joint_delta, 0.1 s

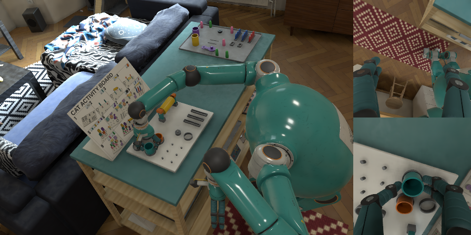R joints 127 23 -75 55 94 -94 60, 592 61 855, 0 1 -100, 100 0 0, 41, tips 0 -30 146, 12 29 147, -12 29 146. L joints 135 132 -61 136 -48 114 -47, 241 378 1007, 0 0 -100, 0 -100 0, 126, tips 0 75 145, 12 -74 147, -12 -74 147. Torso joints 329. Base. Camera 161 848 1923, 23 -65 -72, -97 -18 -14

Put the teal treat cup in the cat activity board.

R503500502499501496499510t500495500i500505500m500505500
